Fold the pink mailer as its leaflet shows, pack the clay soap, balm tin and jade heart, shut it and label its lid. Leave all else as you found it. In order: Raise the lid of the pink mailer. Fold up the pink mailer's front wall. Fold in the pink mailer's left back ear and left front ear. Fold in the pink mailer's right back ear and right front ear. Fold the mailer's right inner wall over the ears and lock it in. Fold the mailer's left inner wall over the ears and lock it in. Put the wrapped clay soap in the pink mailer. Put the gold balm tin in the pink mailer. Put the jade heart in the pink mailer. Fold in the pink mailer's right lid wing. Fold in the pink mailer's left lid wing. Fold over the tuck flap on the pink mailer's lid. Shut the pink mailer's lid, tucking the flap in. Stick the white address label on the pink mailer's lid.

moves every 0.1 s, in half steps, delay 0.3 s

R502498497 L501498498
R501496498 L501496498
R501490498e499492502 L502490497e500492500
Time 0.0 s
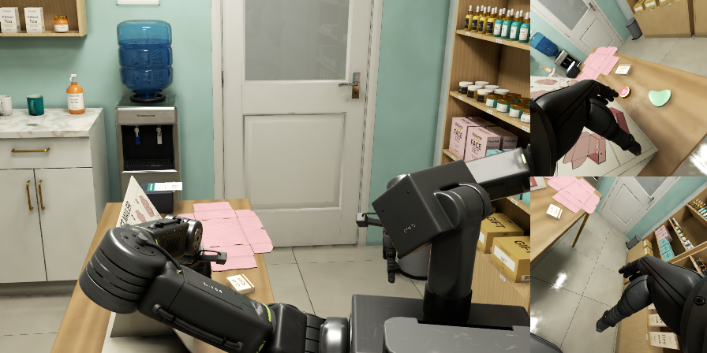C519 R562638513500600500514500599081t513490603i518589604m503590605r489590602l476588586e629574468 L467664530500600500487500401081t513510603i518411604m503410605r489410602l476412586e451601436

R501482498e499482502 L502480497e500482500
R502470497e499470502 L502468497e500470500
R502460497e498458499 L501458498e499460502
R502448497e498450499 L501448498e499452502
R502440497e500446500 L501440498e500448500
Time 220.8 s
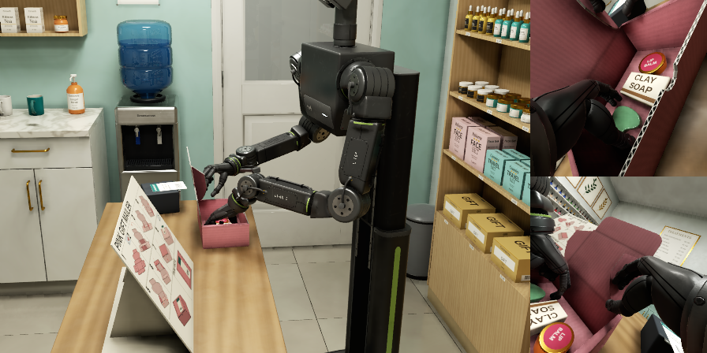C519 R457667695456572446441431457027t513519604i520559606m505558605r492533556l482533550e549634768 L471692665499600500595500468062t510500604i521424605m505426604r492465550l482466545e556646618

R466514468508530509500e496524446 Lr500500502l500501502
R482508484504514501500m500505501e486508491 Li499501500r500500502
R508500501498490493500e486488536
R532494517494470487500e489468572 Lt502494501i499503500m500501501
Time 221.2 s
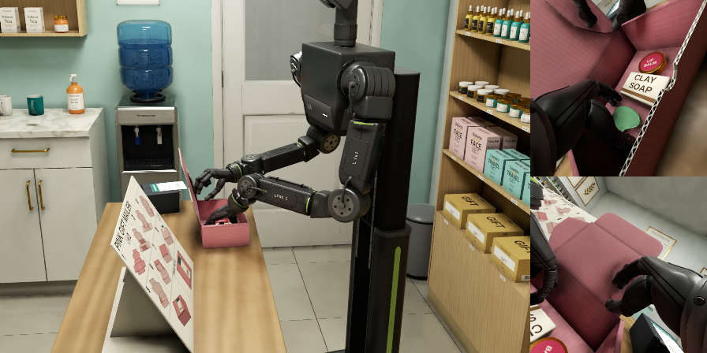C519 R453669691440569460439428466028t513519604i520559606m506559605r492533556l482533550e552640756 L471691665499600500595501468062t510500604i521424605m505426605r492466552l482467547e556646618

R546488526490458484500e495458580 Lr500500499l501499499
R551488531490454480500 L504528495t502494501m500500501
R552488534489454475500 Lt502495501i499502501
R552492534490458472500m500501501
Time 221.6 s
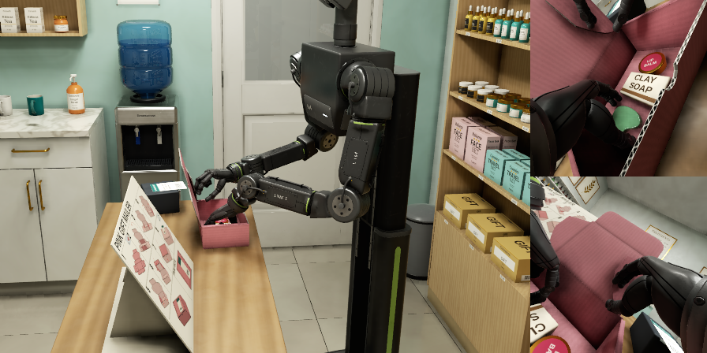C519 R457668693447571453440430462029t513519604i520559606m505562605r492533556l482533550e552636763 L471692665500600500595500468062t510500604i520425605m505427604r492466554l482467548e556646618

R553494536492460468500m500500501 Lt502494501
R541496528494468473500m500499500 Lt503492501i499503500m500501501r500500499
R524498516495480482500m500497499 Lt503489501i499504500m500502501r500500498l500500498
Lt503488501i499505500m500503500
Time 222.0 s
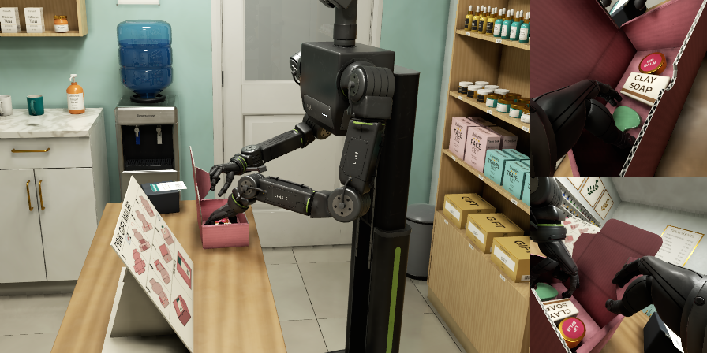C519 R466667698471574440441436451030t513519604i520559606m505563606r492533556l482533550e550628776 L471691665499600500595501468062t510500604i520424606m505426605r492466553l482466547e557646618

Lr500500498
Lr500500498l500500498
Lt503489500r500500498
Li499504500m500502500r500499498l500499499
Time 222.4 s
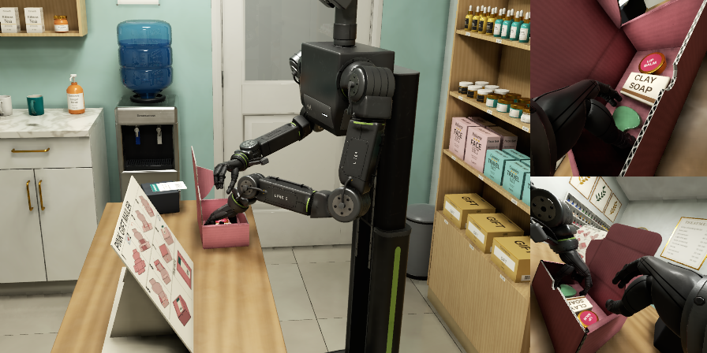C519 R470666701482575436440440447029t513518604i520559606m505560605r492533556l482533550e548625780 L471691665500600500595500468062t510500604i520424605m505426604r492466550l482466545e556646618

Ll500499499
R495502496 Lt503491501m500501501l500499500
R493504496 Lt502494501i499503500m500501501r499500501l500500501
R493504496 Lt502495501m500500501r499500502l500501502
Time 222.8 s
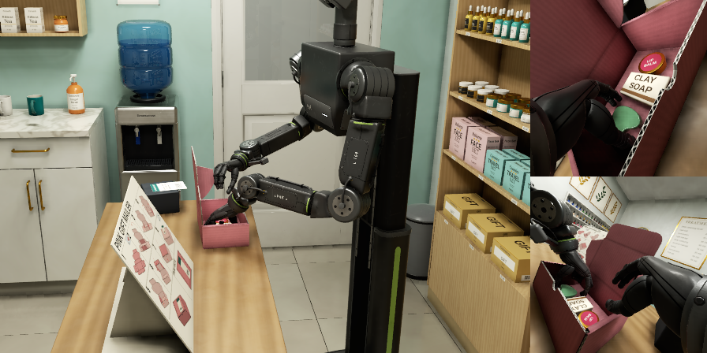C519 R470666701482575436440440447029t513518604i520559606m505560605r492533556l482533550e548625780 L471692665500600500595500468062t510499604i520424605m505426604r492465548l482466544e556646618

Lt502496501i500502501r500500503l500501502
Lr500501503l501501502
Lm500499501l501501502
Lr500501502
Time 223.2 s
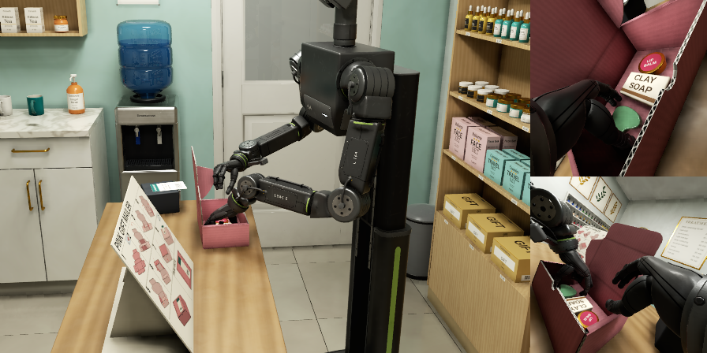C519 R470667701482575436440440447029t513518604i520559606m505560605r492533556l482533550e548625779 L471692665500600500595500468062t510500604i520424605m505426604r491465550l482466545e556646618

Lt502494501i499502500m500500501r500500501l500500501
R504500493504492499500t500504501i500494500m500494500 L504510495t503485501i499508500m500507500
R516498482510480501500t500509501 L504476495t503473498i499514499m500513498r500499498l500499499
R530494474516468503500t500507501i500494500m500494500 L501440496t504462494i498520499m499519497l500500498e486494472
R540492469520460504500t500505500i500496500m500495500 L499404497t503467493i499516498m499515497r500500498l500500498e465486453
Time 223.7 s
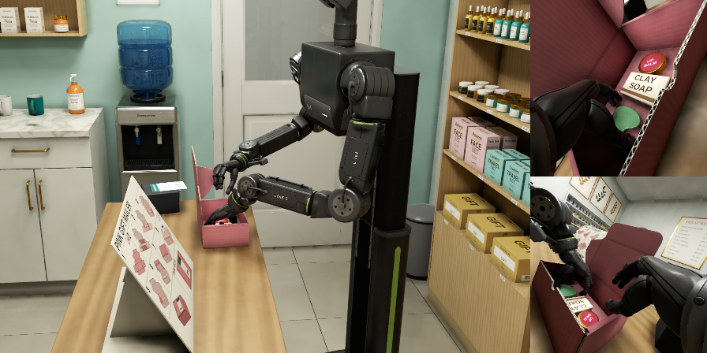C519 R470667700482575436441440446027t513519604i520558606m505559606r492533556l482533550e547625780 L471691665500600500595500468062t510499604i520424605m505426605r492466553l482467548e557646618

R541494469524458504500t500504499i500496499m500497499 L504390489503498503500t503468490i499518496m500521495r500500498l500499498e465482440
R536496472528460505500t501510497i499494498m500495498r500501498l500500499 L509390473508496507500t503468490i499519496m500522494r500500498l501499498e485484443
R525500474534466507500t500501500i500499500m500499500r500501500l501500500 L512398449514494515500t503467489r500500498e516486438
R517504480537470508500 L515404423520490521500r500499498l500499498
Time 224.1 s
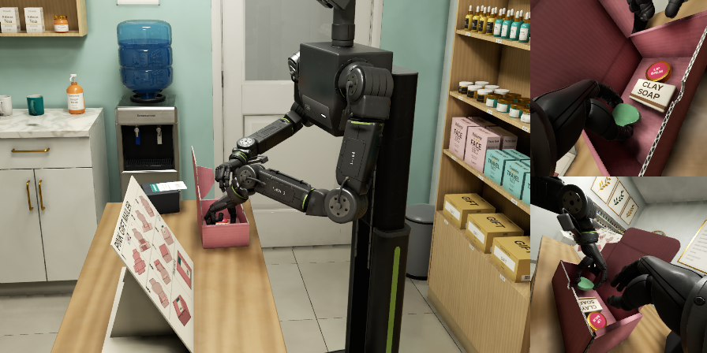C519 R475666696493581441454445430012t513527605i520552605m505552605r492533556l482533550e538619786 L471680664499600500595500469041t512487605i520434605m505432605r492466550l482466545e553645612

R507506483539476509500r500500501l500500501e400456510 L516414404526486525500
R501508485541480509500e435488492 L516422394532484525500
R492508487542488512500e469520477 L516440394536486520500
R481508488545498517500e494546467 L510460396540486513500
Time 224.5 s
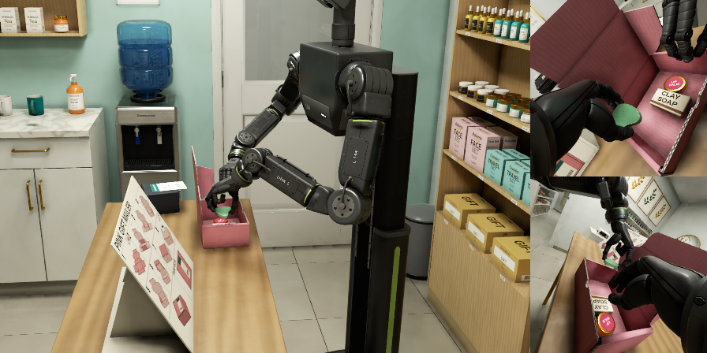C519 R479667693499591458470460414010t513528605i520550605m505551605r492534555l483533550e520610791 L472664654489599509596513475041t513488605i521435605m505434605r492465548l482465543e558643601

R470512488544504520500 L505482407542488505500
R461522490543508522500 L497502419543486497500
R463544490536508520500 L487522437542484493500
R470574490524506512500 L477540455540482486500
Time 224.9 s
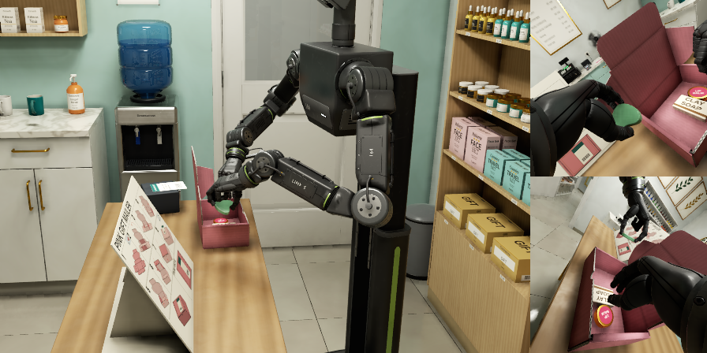C519 R476669691493598481476480405010t513528605i520550605m505551605r492534555l482533550e516615786 L473656638480594529596525487041t513488605i521435605m505434605r492465548l482465543e569637588

R479588493 L473554468537482483500t502466490i498516497r500499499
R490580497 L469562477536482480500
R498556499501500503500 L463556490531484481500
R502530501 L455544509524488485500t502467490i498515497m500519495
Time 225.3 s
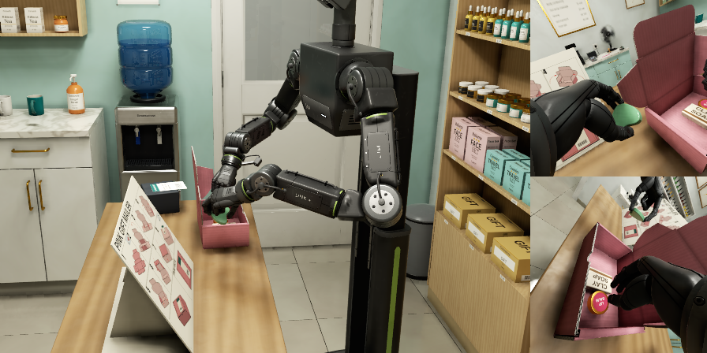C519 R470679690485599497474493404010t513528605i520550605m505551605r492534555l482533550e517625778 L470661630482586548598520501041t513488605i521435605m505434605r492464548l482465543e571635584

L455526534
L465512556t502468491m501518495
L479504558
L491500541500498500500t502469491i498514497
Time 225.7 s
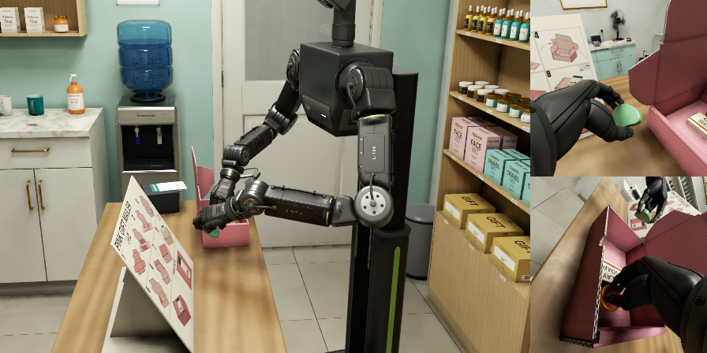C519 R470686690485599497474493404010t513528605i520550605m505551605r492534555l482533550e518627776 L463669631486579560599510510041t512488605i521435605m505434605r492464547l482465543e565637587

hold
Lt502470492
hold
hold
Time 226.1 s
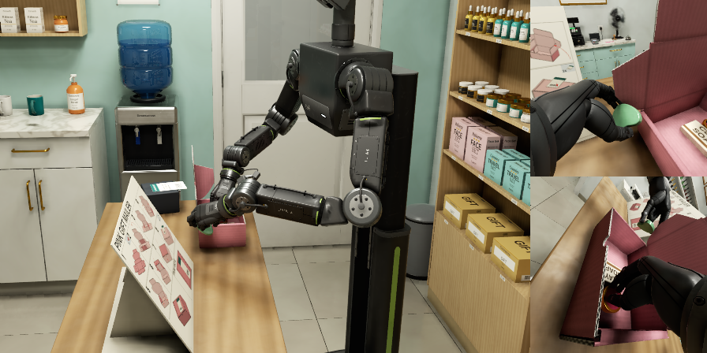C519 R470686690484599497474493404010t513528605i520550605m505551605r492534555l482533550e518627776 L460670638486579560599509511041t511489604i521435605m506434605r492464547l482465543e562640593

R502500501
Lt504469492
R504500501
R505498504 L504500501
hold
R506498502 Lt504468491m499518494
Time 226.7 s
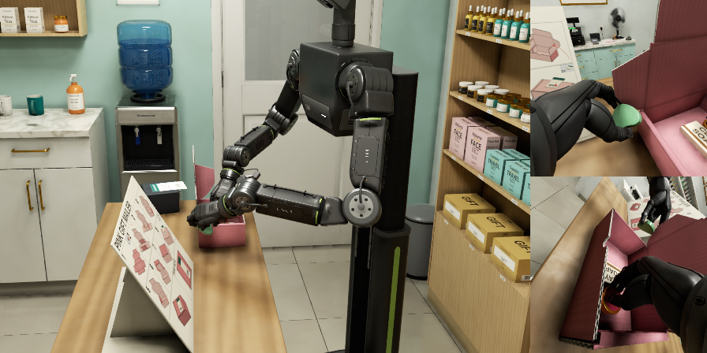C519 R470687690484599497474493404010t513528605i520550605m505551605r492534555l482533550e518627776 L460670638486579560599509511041t511489604i521436605m506434605r492464547l482465543e562640593

hold
L502498501
hold
Lt504467490i497515497m499519494
